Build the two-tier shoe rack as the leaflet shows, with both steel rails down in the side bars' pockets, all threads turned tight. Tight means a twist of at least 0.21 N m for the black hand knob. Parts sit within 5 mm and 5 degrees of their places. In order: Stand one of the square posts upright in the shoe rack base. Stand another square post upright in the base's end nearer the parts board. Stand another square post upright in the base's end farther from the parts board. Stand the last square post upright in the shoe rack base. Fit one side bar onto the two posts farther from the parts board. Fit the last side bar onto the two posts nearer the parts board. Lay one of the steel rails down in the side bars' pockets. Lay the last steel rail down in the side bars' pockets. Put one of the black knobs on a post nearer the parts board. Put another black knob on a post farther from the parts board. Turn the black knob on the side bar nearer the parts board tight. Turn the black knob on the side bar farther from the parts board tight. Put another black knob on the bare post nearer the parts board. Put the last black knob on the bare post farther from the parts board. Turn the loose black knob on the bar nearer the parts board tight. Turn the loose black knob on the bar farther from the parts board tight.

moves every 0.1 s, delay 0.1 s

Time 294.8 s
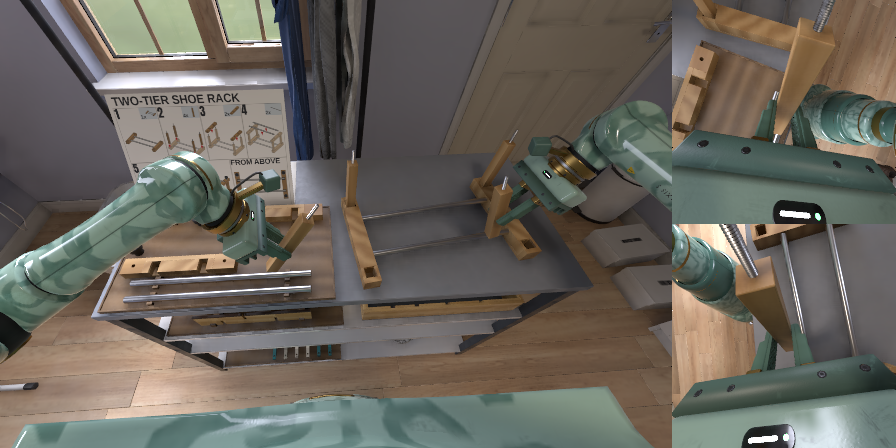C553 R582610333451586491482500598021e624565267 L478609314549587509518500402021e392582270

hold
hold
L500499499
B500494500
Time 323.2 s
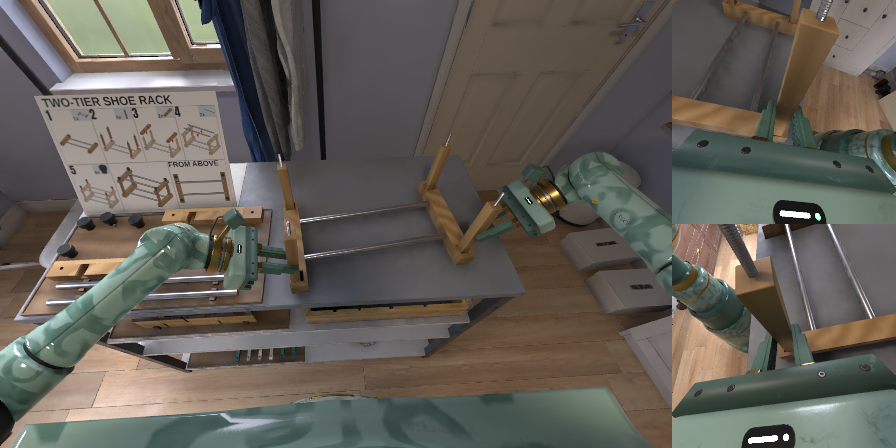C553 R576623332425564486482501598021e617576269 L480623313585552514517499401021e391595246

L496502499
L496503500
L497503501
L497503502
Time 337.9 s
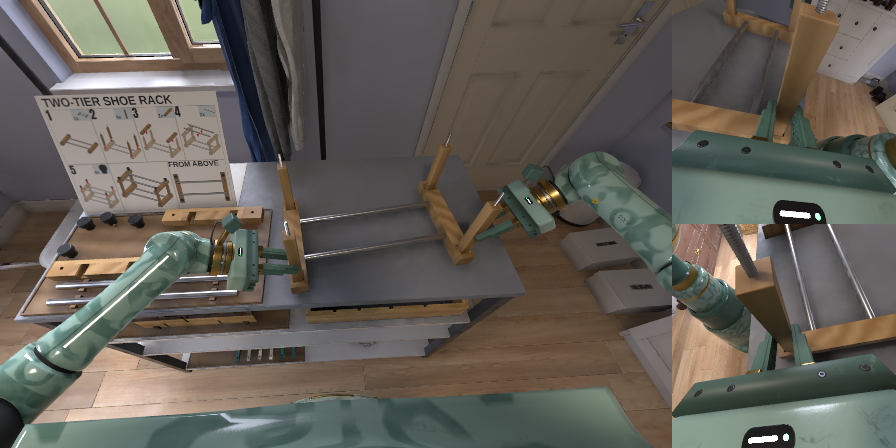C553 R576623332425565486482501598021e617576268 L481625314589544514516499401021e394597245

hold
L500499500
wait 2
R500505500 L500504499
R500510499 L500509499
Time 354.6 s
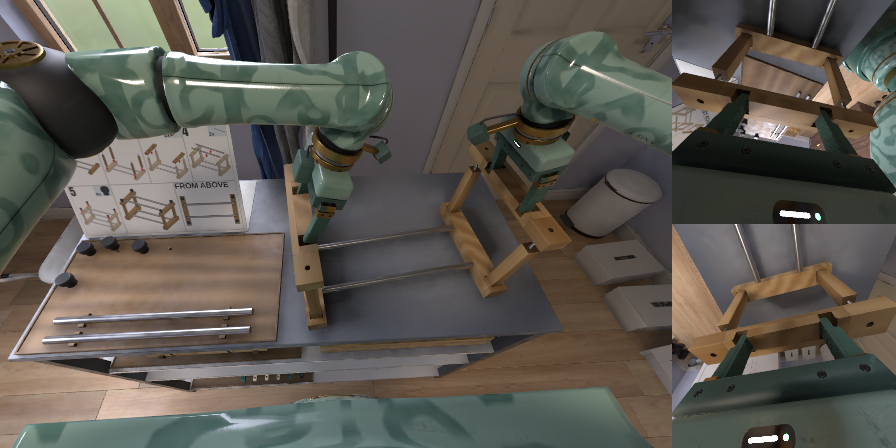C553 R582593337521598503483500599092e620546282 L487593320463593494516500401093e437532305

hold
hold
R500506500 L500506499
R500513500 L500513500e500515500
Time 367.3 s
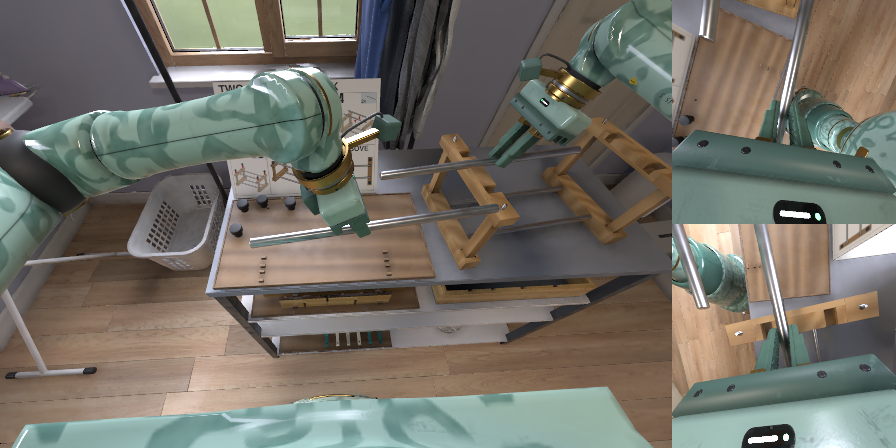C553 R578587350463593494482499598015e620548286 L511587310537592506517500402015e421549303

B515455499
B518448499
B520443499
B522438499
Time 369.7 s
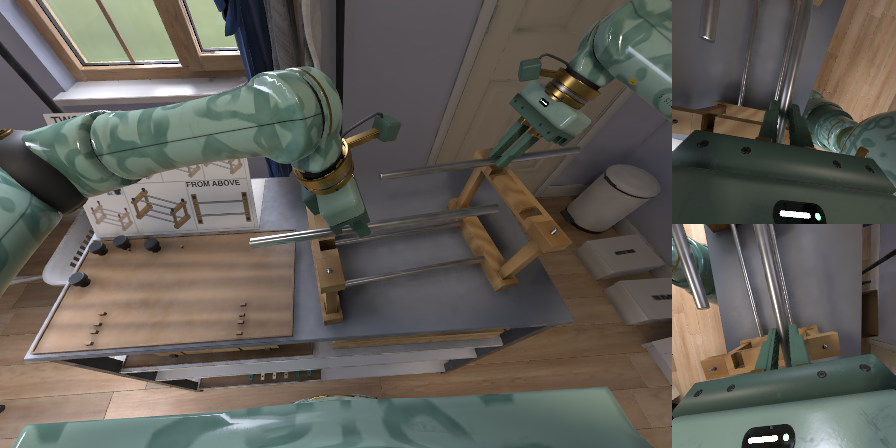C553 R578587350463593494482499598015e618548285 L511587310537593506517500402015e419549302

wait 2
R497499499 L502499500
R481501497 L517502503
R463504495 L533505507
R451506494 L544506510500500499500
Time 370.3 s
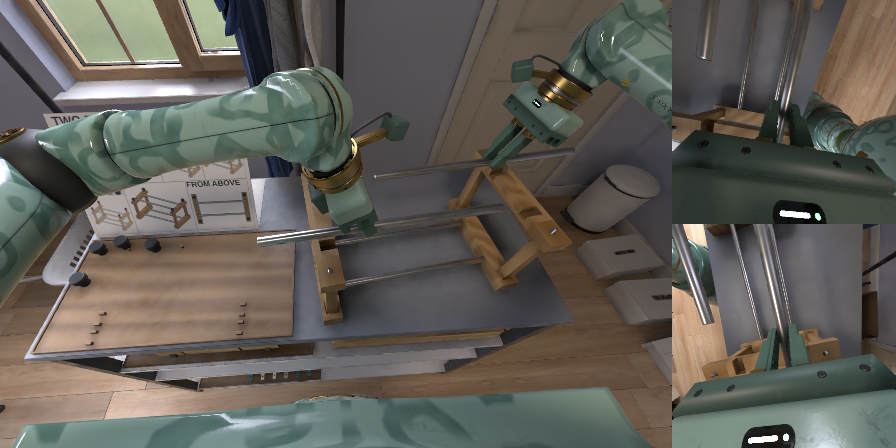C553 R570588349463593494483499598015e616549286 L518588312537593506517499402015e426549303

R447507494499499501500 L547506511
R448506493 L543508510501500498500
R453506494 L535509508
R470509496 L521510504
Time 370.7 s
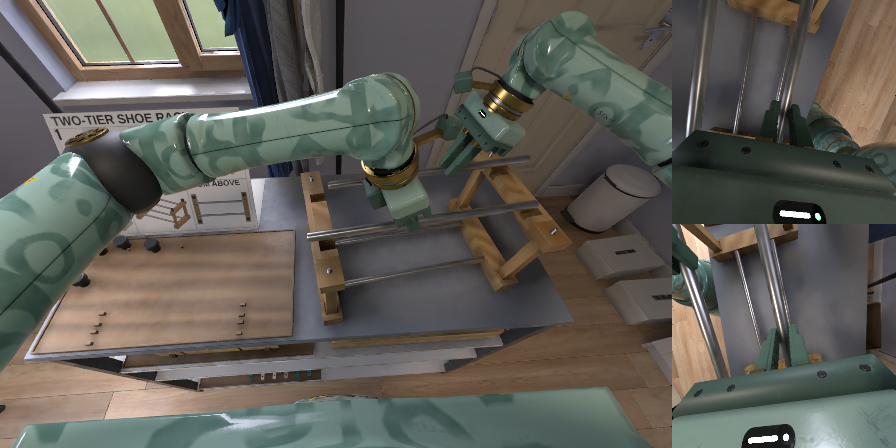C553 R549591347463593493482500598015e609552292 L535592316538592506517499402015e442551304

R487512498 L508511501
R497513499 L501512500
R500512499 L500512500
R500512499 L500511500
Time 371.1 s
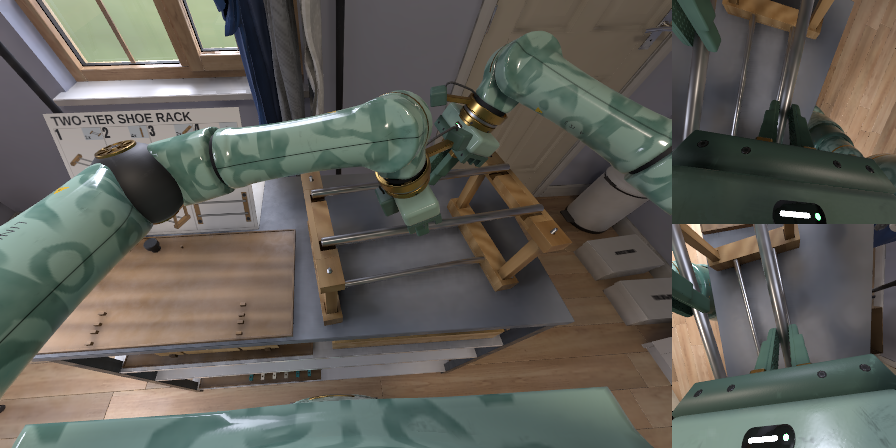C553 R546597346463592493482500598015e608555292 L537597317539592506517500402015e444555303

R500511499 L500511499
R500507499
L499502499
hold
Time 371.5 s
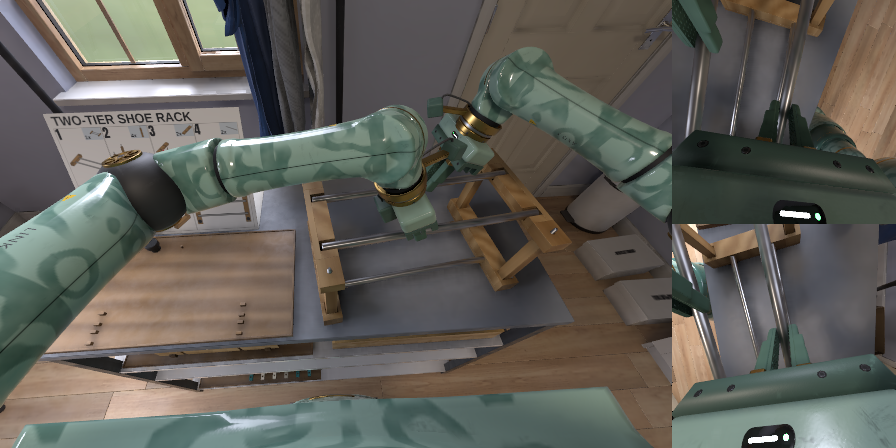C553 R546600346463593493482500598015e608557292 L537599316539592507517500402016e444557302

hold
L500499499
hold
hold
L500499500
R500500500500500500514 L500500500500500500514
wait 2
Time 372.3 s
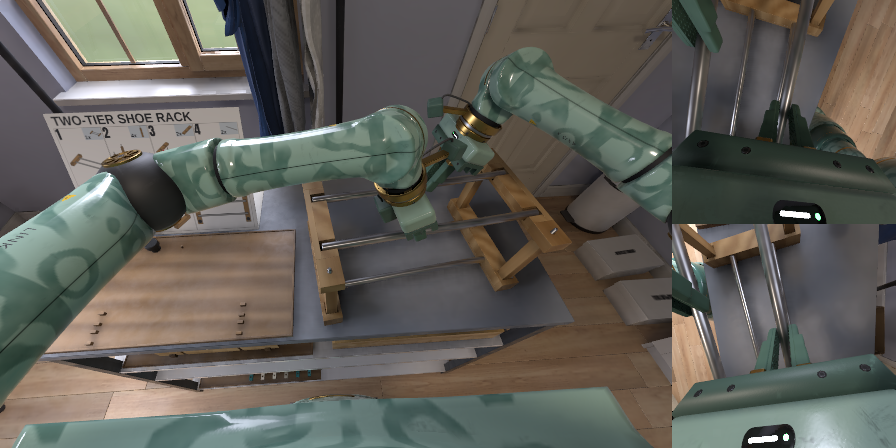C553 R546600346463593493482500598029e608557292 L537600316539592506517500402030e444557302

hold
R499499499 L500498499
R499495499 L499486500
R500489499 L498470500501499501500
R501484500 L481467500503499503500
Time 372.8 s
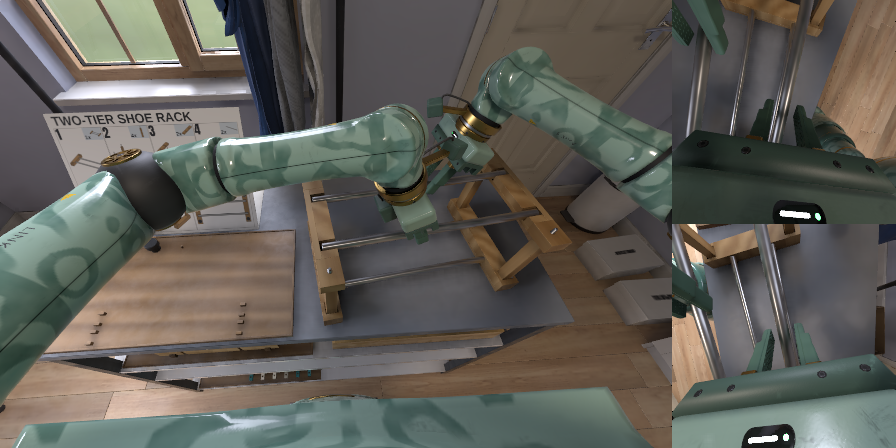C553 R545599346463593493482500598029e608556292 L537596317539592507518500402029e444553303

R500482499 L460475500506500504500
R497482499 L443487501509500505500
R495482498501501499504 L436494500510500506500
R492485496505502498500 L433497500510500506500
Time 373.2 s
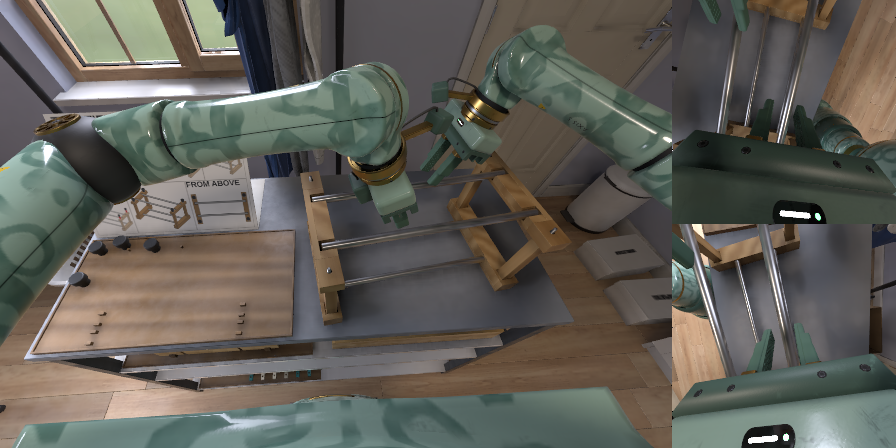C553 R545592346463593493482500598029e608552293 L520587317533593516518511402029e427545304

R488488493509504496506 L432498500509500507500e442496485
R483494491511505495500 L433501500509500507500
R480498490511506495503 L433506500509500508504
R480499490512506495500 L434516499508501508500
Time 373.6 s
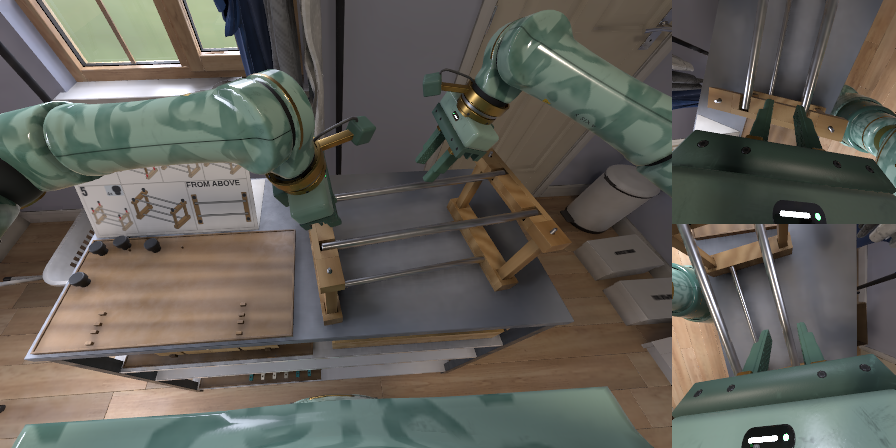C553 R540588344469595507487488599039e609551292 L492587318526592529516526405029e403544296

R481499491512506495500 L437525499506501509505
R482499491512506496500 L443534499504500509500
R483498492511505497504 L447542499502500510504
R486499493509504497500 L452546499502501510500
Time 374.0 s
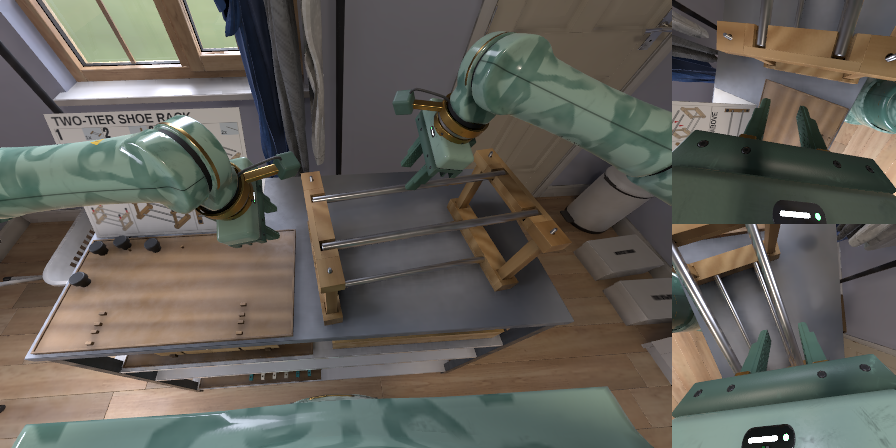C553 R532588340476594526495472596043e608552294 L468598318515592537512535407042e386551283

R489499494507504497500 L453547499502501509503
R491499495506503498500 L460541498501500508500
R493498496505502499500 L468532499501500506500
R496499497503501500500 L482519499500500504500
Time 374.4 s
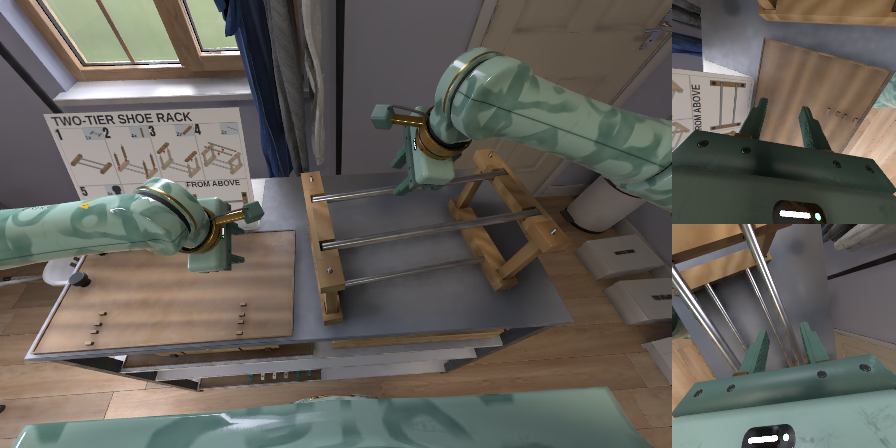C553 R527588338481591537498462593043e605552296 L450616318505592538506538408045e379557272

R498500499 L492507500
R500500500500500500500
R500500500
hold
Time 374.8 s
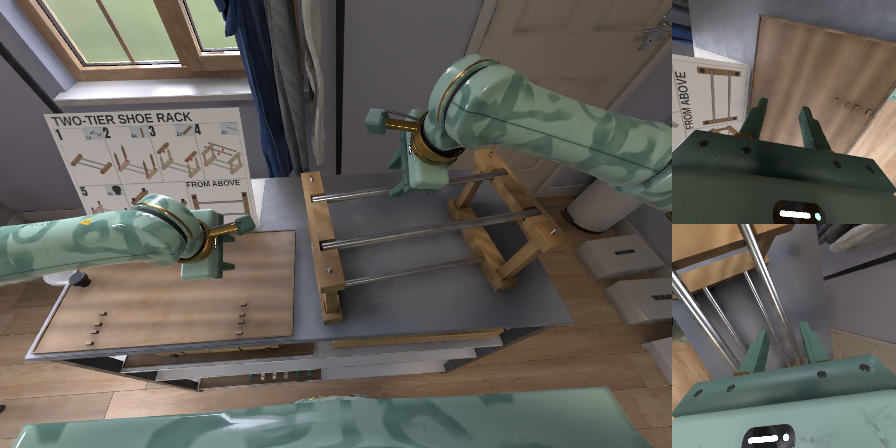C553 R526588338481590538499461592043e604552296 L446619318503592538506538408045e378557270

hold
hold
R500501499
hold
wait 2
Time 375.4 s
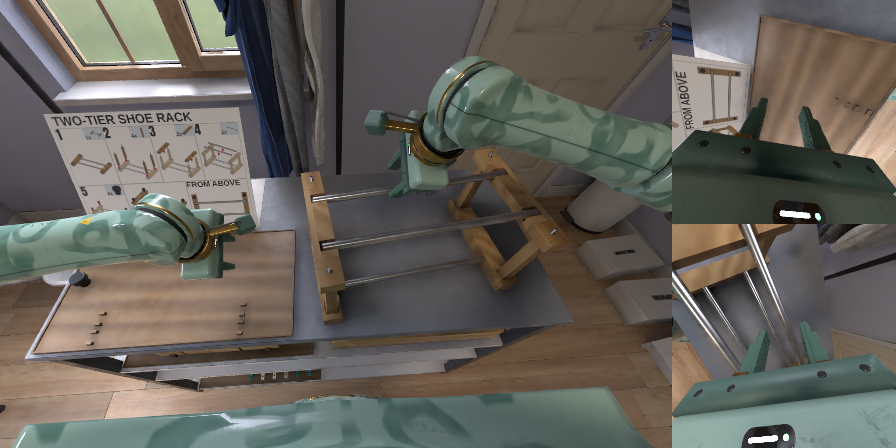C553 R526588337481590538499461592043e604552296 L446619318503592538506538408045e378557270

B500502500
B501509500
R500499500 B502521500
B504533501
B505544501
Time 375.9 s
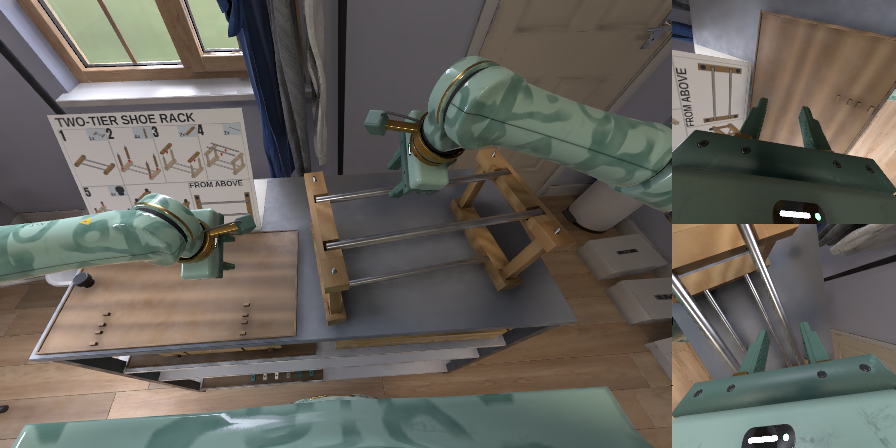C553 R526588337481590538499461592043e601552296 L446619318502592538506538408045e374557271

B505551501
B505555501
B505554502
B506552501
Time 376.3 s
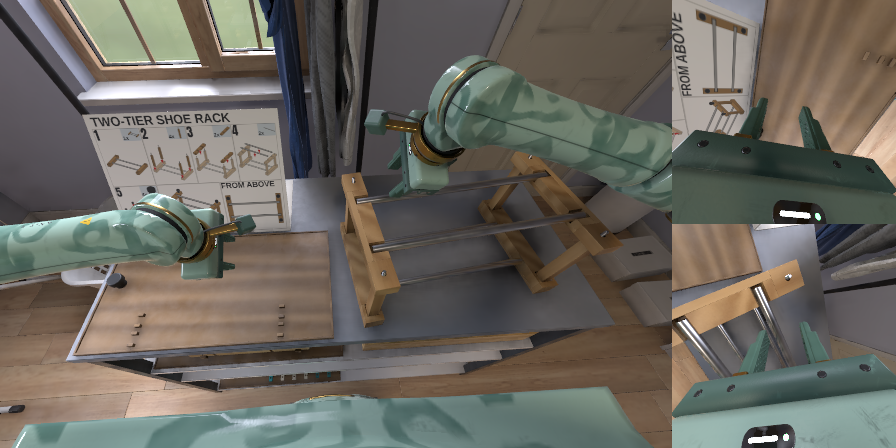C553 R526588337481590538499461592043e602552296 L446619318503592538506538408045e375557271

B505546501
B504537501
B502526501
R503500499500500500500 B501513500
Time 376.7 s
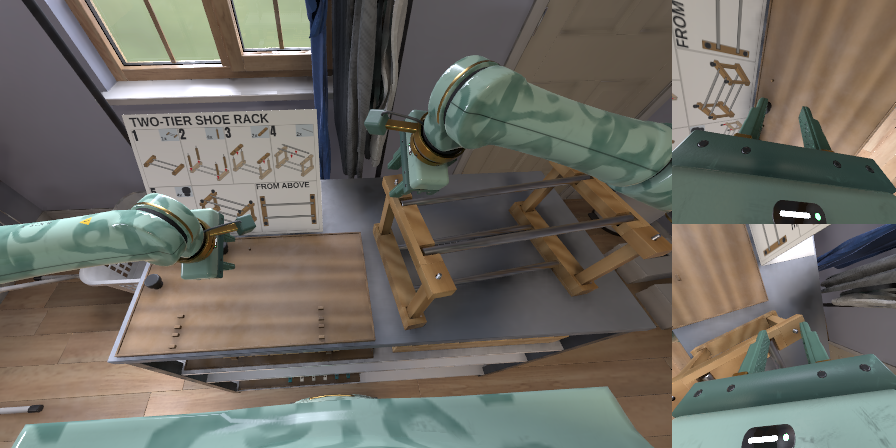C553 R527588337482591538499461592043e604552296 L447620318503592538506538408045e377557270

B501504500
hold
B500502500
R499499499 L499500499 B500503500
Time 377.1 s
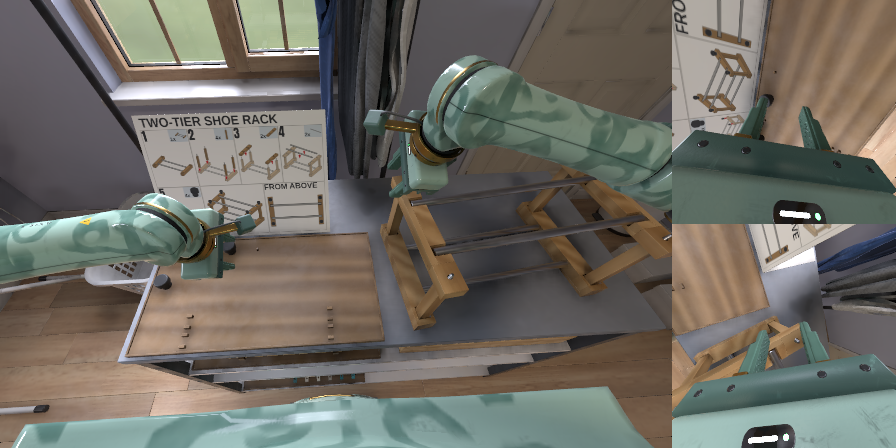C553 R526588338482591538499461592043e604552296 L446619318503592538506538408045e377557270

B500505500
B501505500
B501506500
B501507500
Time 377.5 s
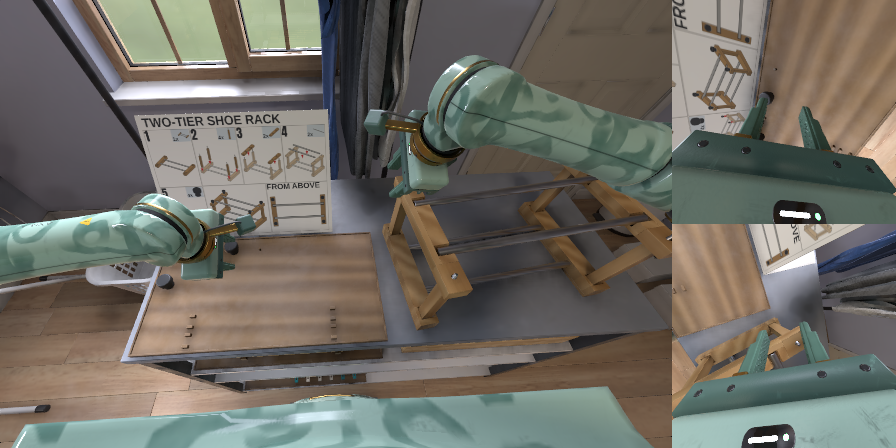C553 R526588337482591538499461592043e604552296 L446619318503592538506538408045e377558271

B500508500
B501509500
B501509501
B501510501
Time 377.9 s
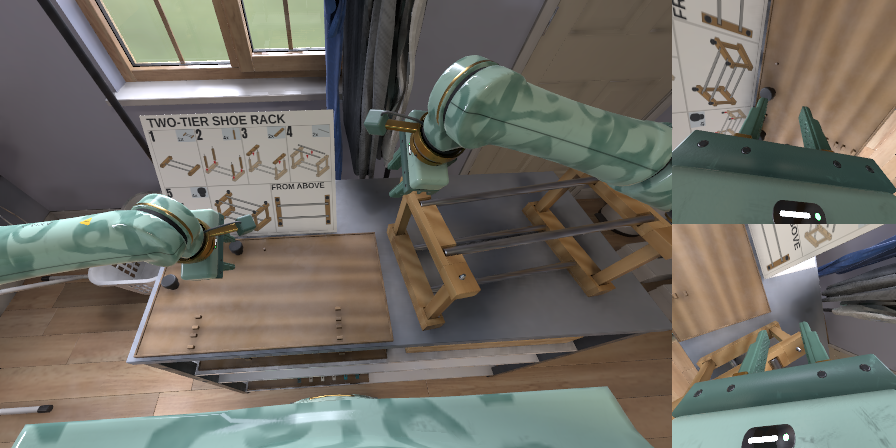C553 R526588338482591538499461592043e604552296 L446619318503592538506538408045e377558271

B501510500
B501511500
B501511500
B501511500
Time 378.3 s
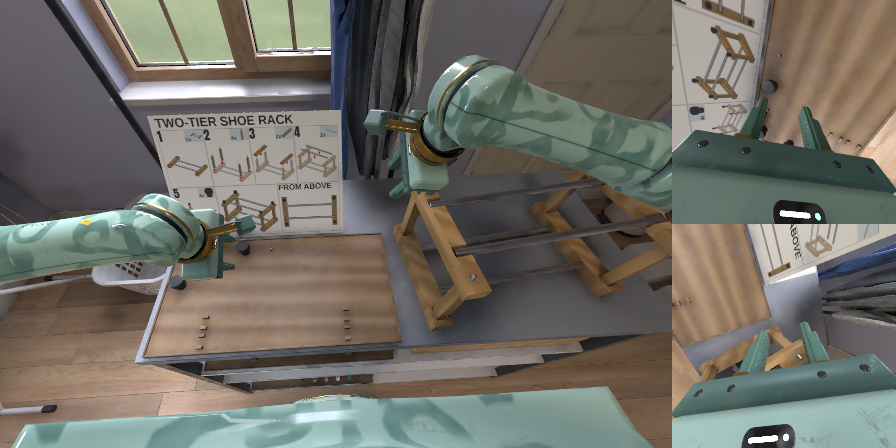C553 R526588337482591538499461592043e604552296 L446619317503592538506538408045e377557271

B501511500
B501511500
B501511500
B501511500
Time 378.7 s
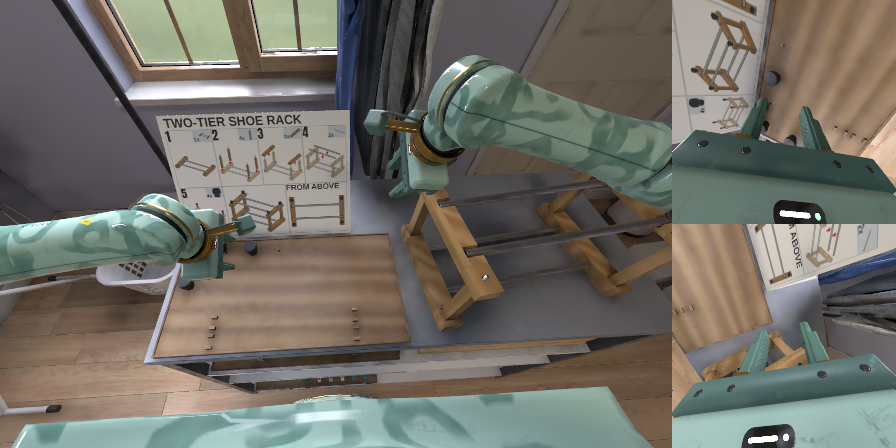C553 R526588337482591538499461592043e604552296 L446619317503592538506538408045e377557271

B501510501
B501510501
B501509500
B501508500
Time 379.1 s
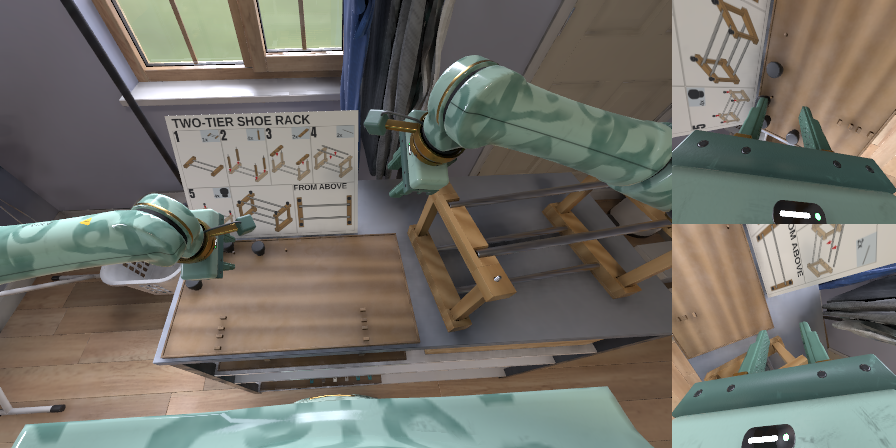C553 R526588337482591538499461592043e604552296 L446619317503592538506538408045e377557271

B501507500
B501507500
B501506500
B501505500
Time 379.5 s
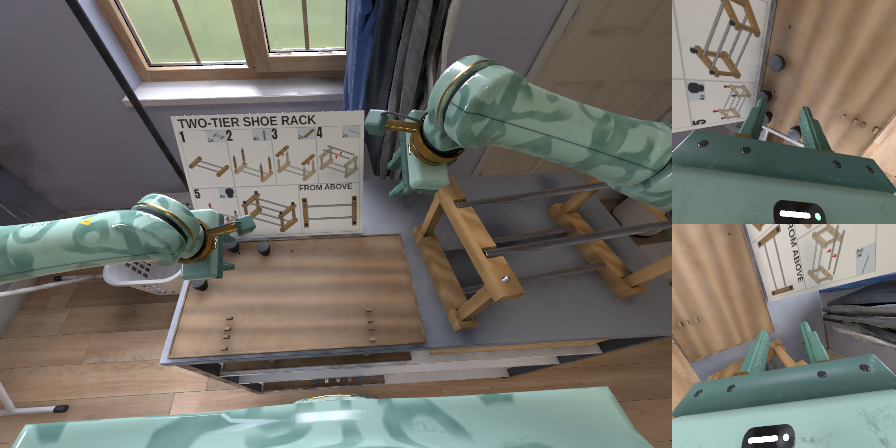C553 R526588337482591538499461592043e604552296 L446619317503592538506538408045e377557270

B500504500
B500503500
B500502500
hold
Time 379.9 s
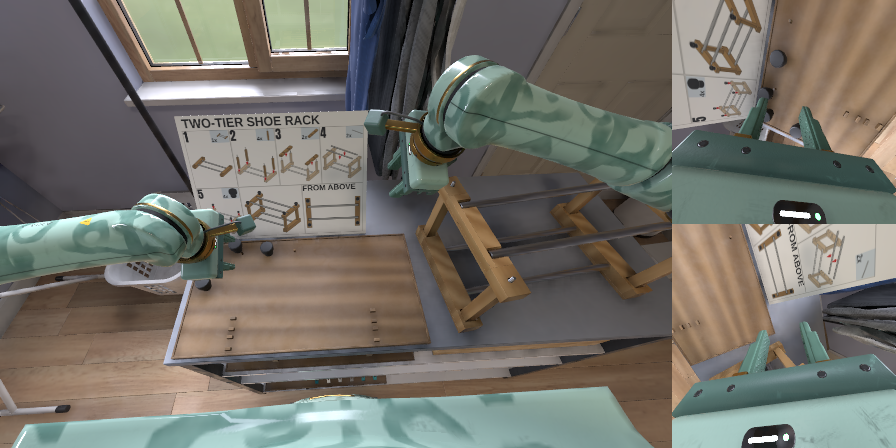C553 R526588337482591538499461592043e604552296 L446619318503592538506538408045e378558271

hold
hold
B500501500
hold
B500502500
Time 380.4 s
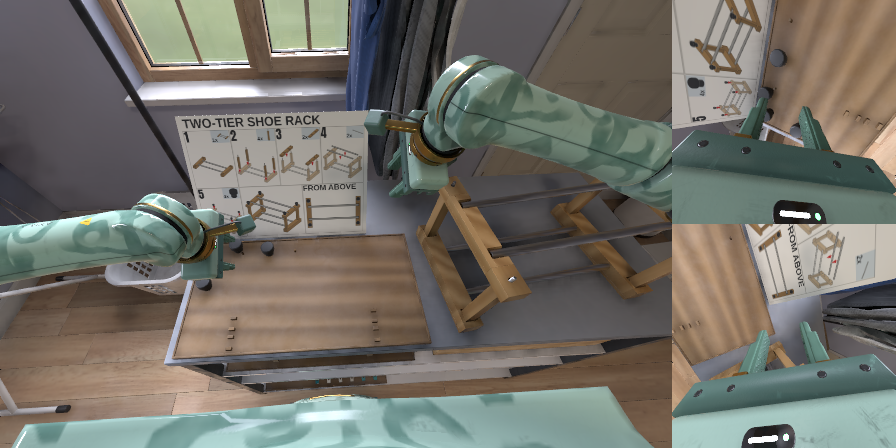C553 R526588337482591538499461592043e604552296 L446619317503592538506538408045e377557270

B500502500
B501503500
B501503500
B500503500
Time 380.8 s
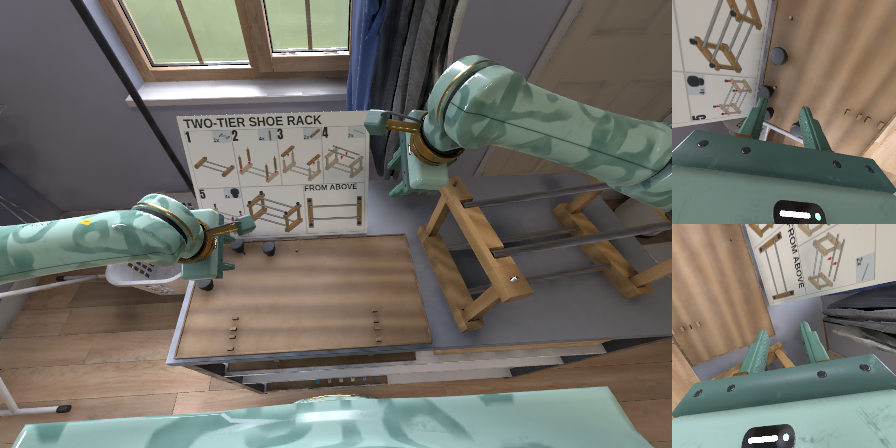C553 R526588337482591538499461592043e604552296 L446619318503592538506538408045e377558271

B500503501
B500504501
B501504500
B501504500
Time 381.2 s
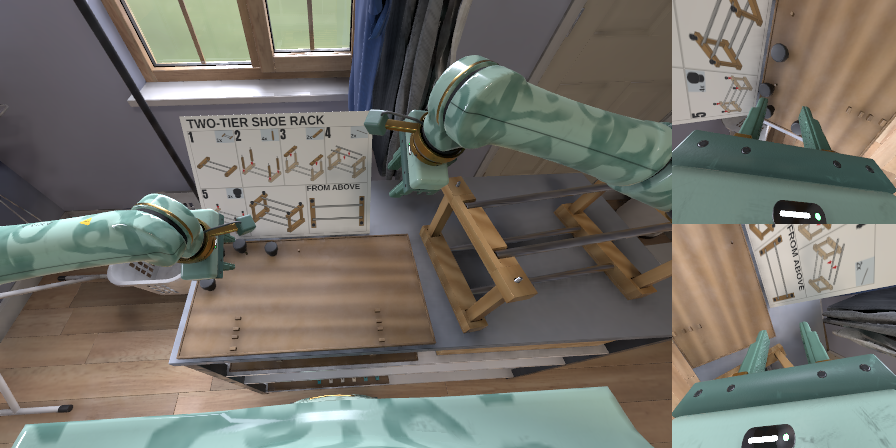C553 R526588337482591538499461592043e604552296 L446619317503592538506538408045e377558271

B501504500
B500505500
B500505500
B500505500
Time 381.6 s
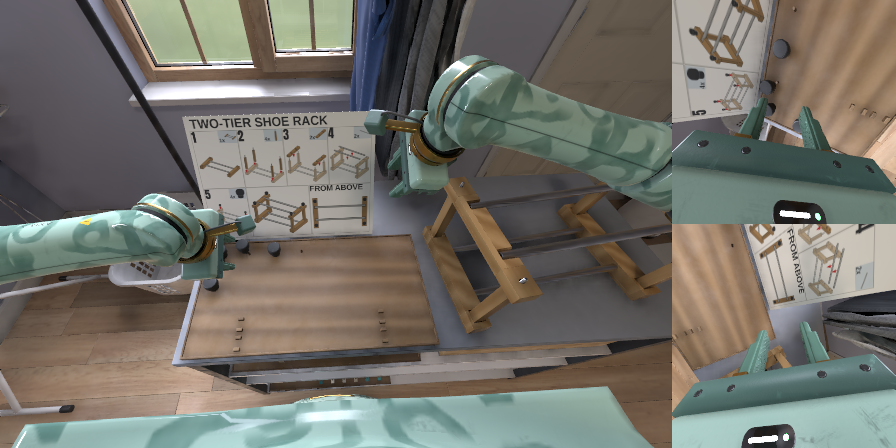C553 R526588337482591538499461592043e604552296 L446619317503592538506538408045e377557270

B501505500
B501506500
B501506500
B500505500
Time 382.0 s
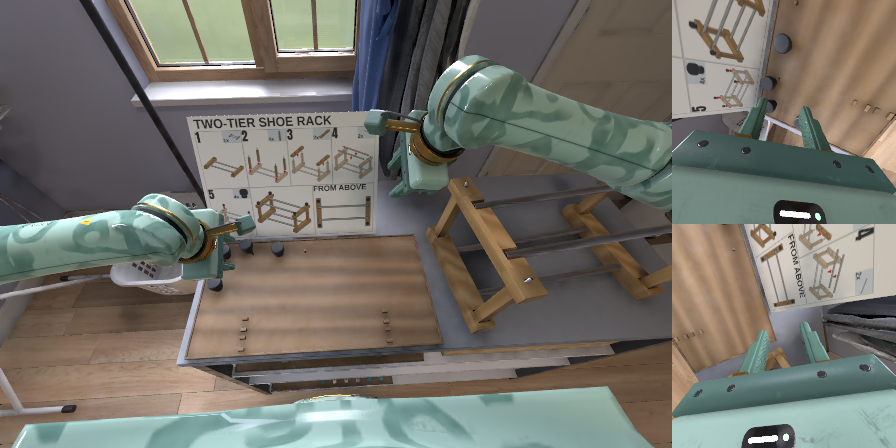C553 R526588337482591538499461592043e604552296 L446619317503592538506538408045e377557270

B500505500
B500506500
B501506500
B501506500
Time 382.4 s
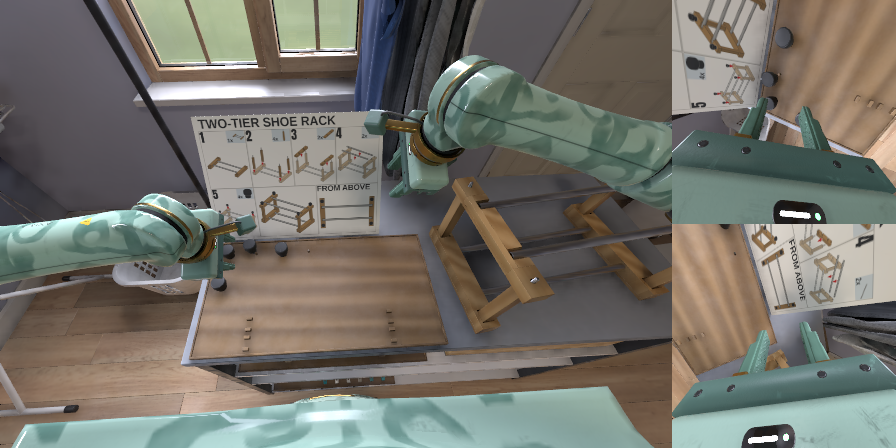C553 R526588337482591538499461592043e604552296 L446619317503592538506538408045e377558271

B501505500
B500505500
B500505501
B501506501
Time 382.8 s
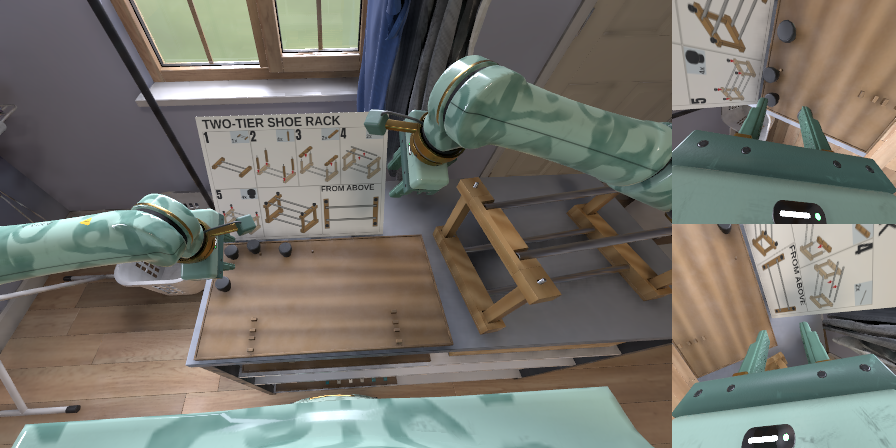C553 R526588337482591538499461592043e604552296 L446619317503592538506538408045e377557270

B501506500
B501505500
B500504500
B500504500
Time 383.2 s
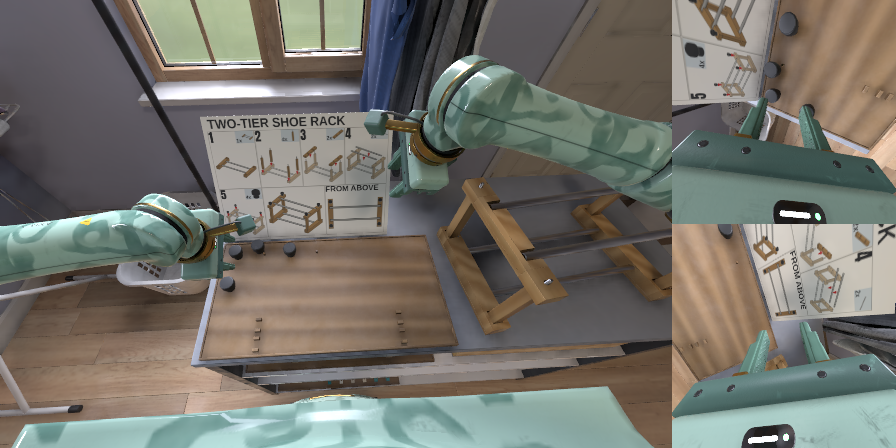C553 R526588337482591538499461592043e604552296 L447619317503592538506538408045e378557270

B500505500
B501504500
B501504500
B500504500
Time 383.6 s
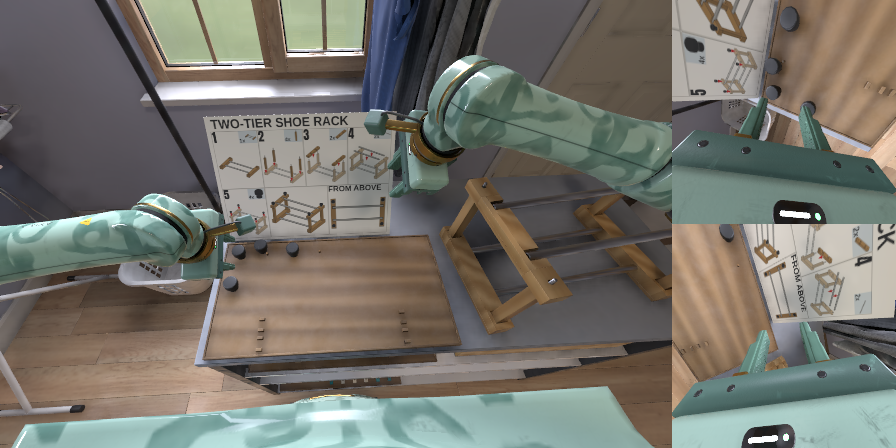C553 R527588337482591538499461592043e605552296 L447619317503592538506538408045e378558271

B500503500
B500502500
B501502500
B500503500
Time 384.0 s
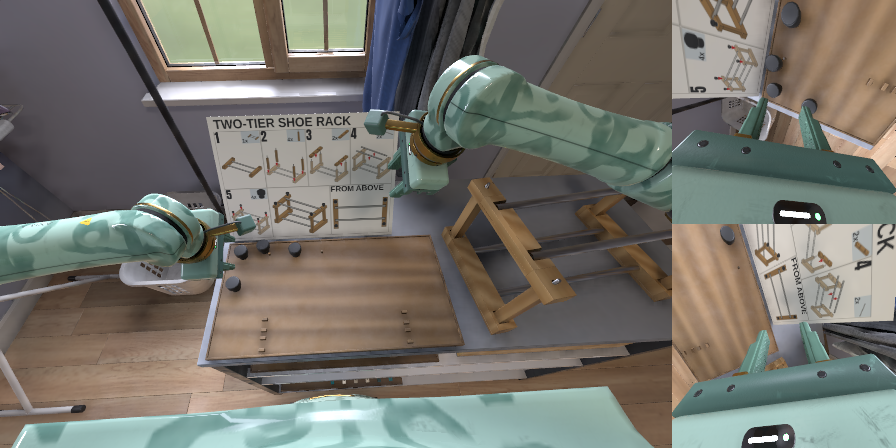C553 R526588337482591538499461592043e604552296 L446619318503592538506538408045e378558271

hold
hold
B501501500
hold
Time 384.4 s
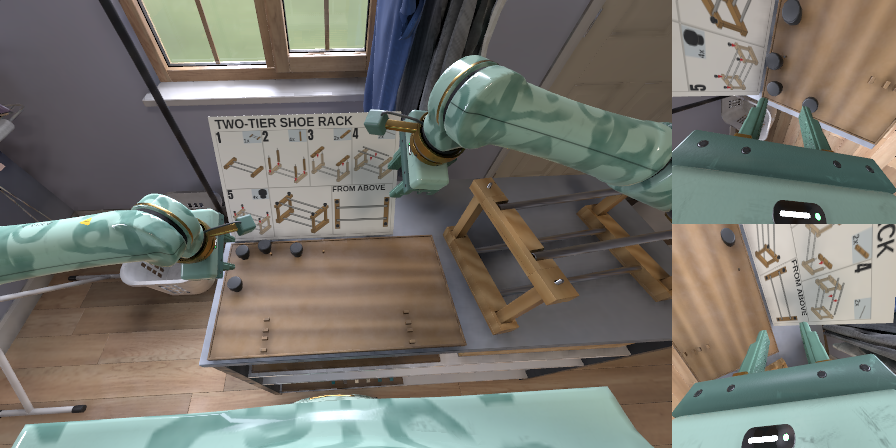C553 R526588337482591538499461592043e605552296 L447619318503592538506538408045e378558271

hold
B500506500
B501513501
B501517501
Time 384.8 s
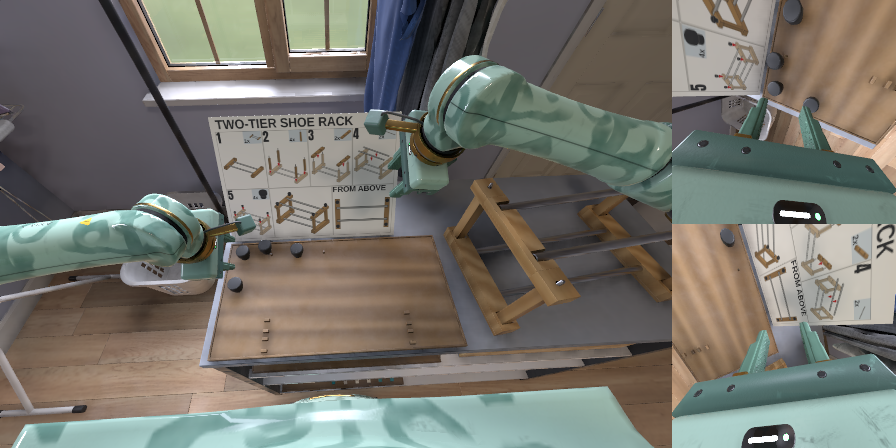C553 R526588337481590538499461592043e602552296 L446619317502592538506538408045e376557270

B501511500
hold
hold
hold
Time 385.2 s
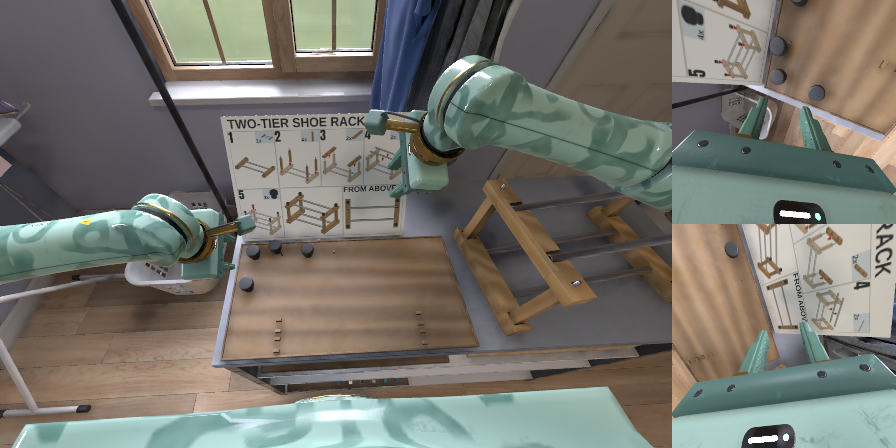C553 R527588337482591538499461592043e605552296 L447619317503592538506538408045e378557270

hold
hold
hold
hold
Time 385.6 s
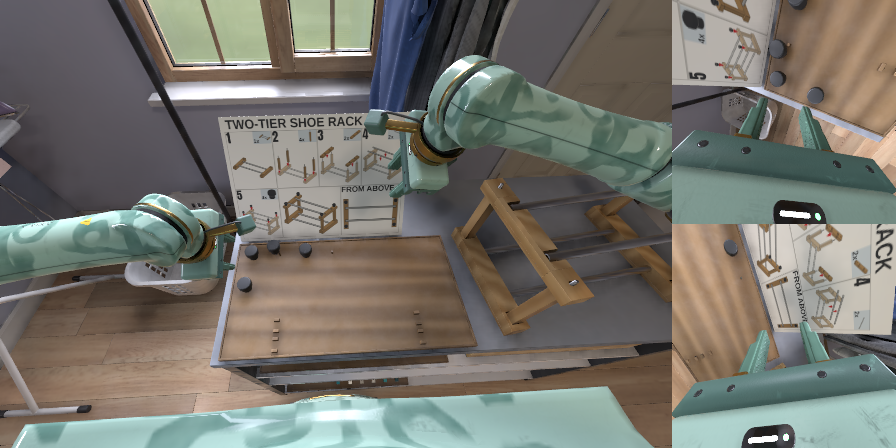C553 R527588337482591538499461592043e605552296 L447619317503592538506538408045e378557270

hold
hold
R484514498496500498500 L501503497497500500500
R468529496492500496500 L502507495493500500500
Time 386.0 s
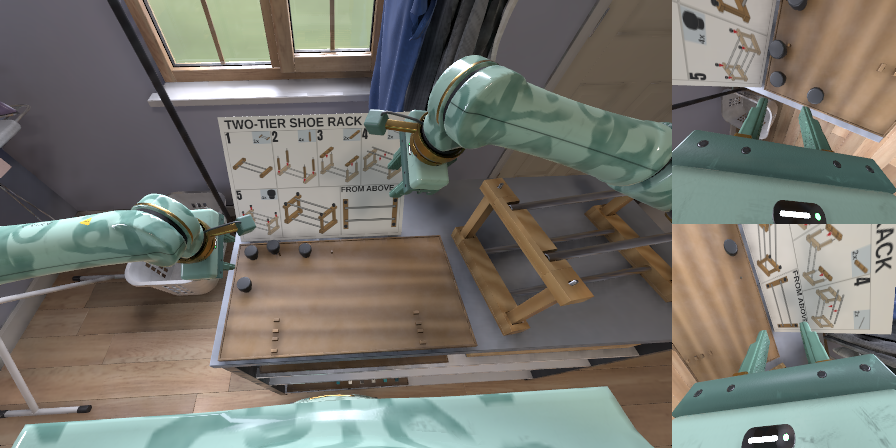C553 R526588338482591538499461592043e602552297 L446619317503593538506538408045e378558271

R456540496490500495500 L502511494489500501500
R451545495488500495500 L503512493487500501500
R449547494488500494500 L504513491486500501500
R449546493488500494500 L504513490486501501500
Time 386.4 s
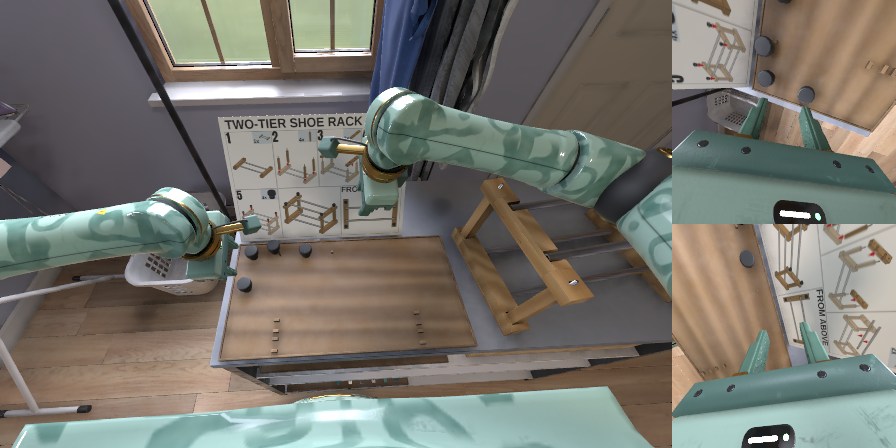C553 R508606336489597523496477597043e580559305 L448624315501597523505523403045e381558275

R449545494488500494500 L504512491487500500500
R450544494488500495500 L503510493489500500500
R458538495490500496500 L503507494491500500500
R468529495493500497500 L502505495493500501500
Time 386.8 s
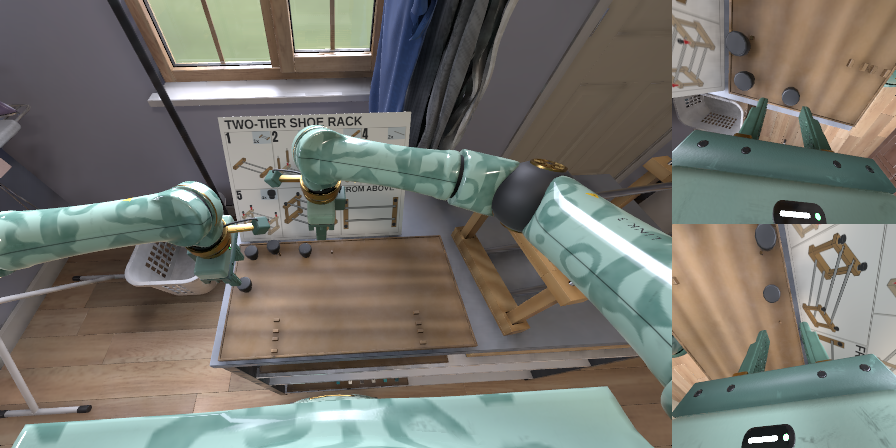C553 R487624333498600505495495600043e554566305 L449629311501600505505505400045e385559278

R482516497496500498500 L502503496
R493506499 L501501498499500500500
L500500499
hold
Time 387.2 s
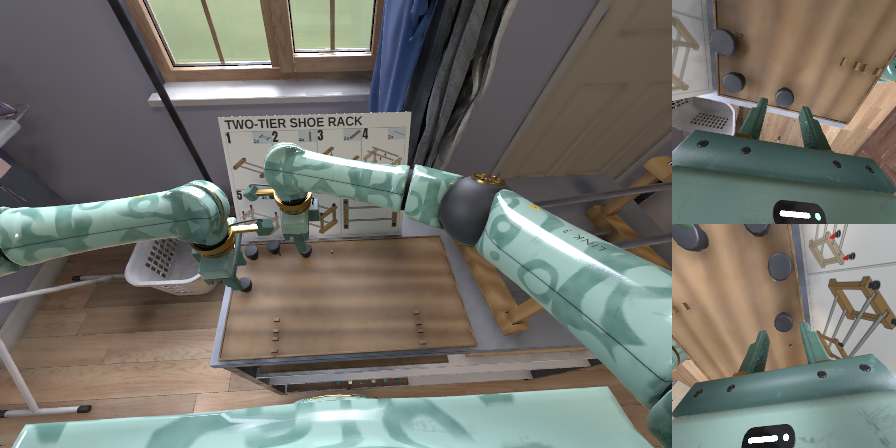C553 R480630333501600499495501600043e546567304 L450630310500600500505500400045e385559279

R500499500
hold
hold
R501511499500500501500 L500511499500501500500
R503522499 L499522499499501500500
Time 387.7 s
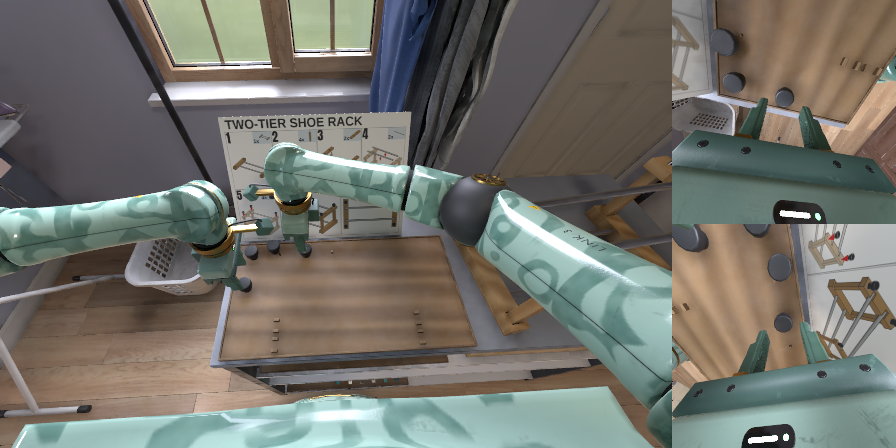C553 R480631333500600500495500600043e546568303 L449631310500600500505500400045e385560279

R503524499 L499524499
R501519499 L499519499
R500516499 L500515499
R501514500500500500500 L500513499
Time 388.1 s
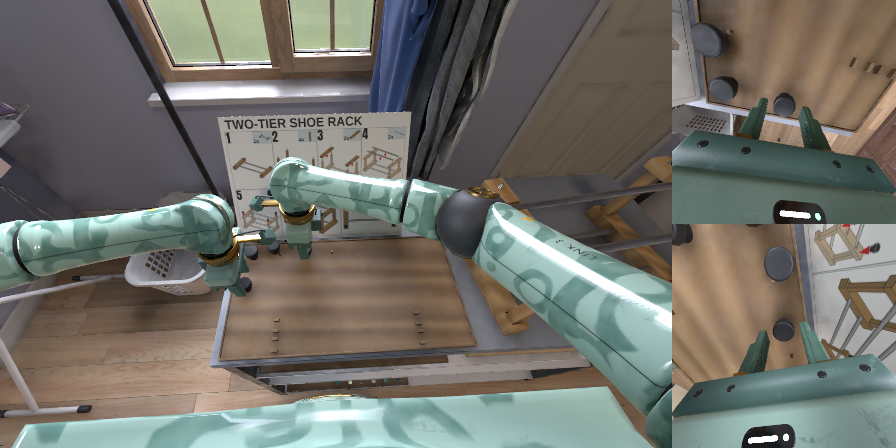C553 R481640332500600500495500600043e545572301 L449640310500600499504499400045e387565278

R501509500 L500508500
L500504500
hold
hold
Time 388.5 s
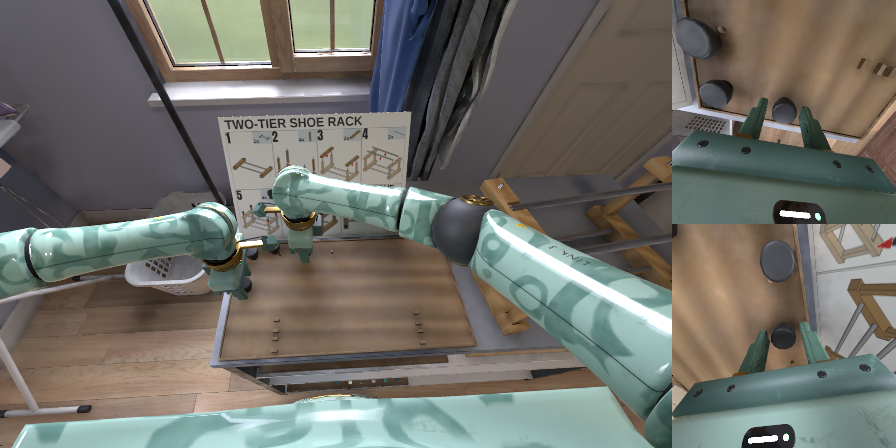C553 R481643332499600499495501600043e545573300 L449643310500600499504499400045e387566277

R500500500500500500460 L500499500500500500460
R500500500500500500460 L500499500500500500460
R500499499500500500460 L500499500500500500469
R500499499500500500490
